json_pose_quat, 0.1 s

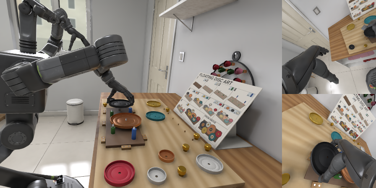R 451 -104 73, 1 0 -100, 92 -40 1, 96, tips 16 -22 117, 21 117 118, 4 116 120, -12 112 119, -29 108 99. L 281 250 348, 0 0 -100, -100 0 0, 96, tips 15 12 123, 21 -106 124, 4 -106 125, -13 -107 122, -28 -104 102. Base. Camera 158 -883 372, 46 84 -27, 89 -46 7
{"right": {"position": [0.451, -0.104, 0.073], "rotation": [0.004, 0.837, 0.547, 0.004], "gripper": 0.096, "thumb": [0.016, -0.022, 0.117], "index": [0.021, 0.117, 0.118], "middle": [0.004, 0.116, 0.120], "ring": [-0.012, 0.112, 0.119], "little": [-0.029, 0.108, 0.099]}, "left": {"position": [0.281, 0.250, 0.348], "rotation": [0.001, 0.707, -0.707, 0.002], "gripper": 0.096, "thumb": [0.015, 0.012, 0.123], "index": [0.021, -0.106, 0.124], "middle": [0.004, -0.106, 0.125], "ring": [-0.013, -0.107, 0.122], "little": [-0.028, -0.104, 0.102]}, "base": [0.000, 0.000, 0.000]}

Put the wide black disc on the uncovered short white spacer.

{"right": {"position": [0.451, -0.104, 0.069], "thumb": [0.013, -0.018, 0.118], "index": [0.020, 0.103, 0.123], "middle": [0.004, 0.110, 0.121], "ring": [-0.012, 0.108, 0.120]}}
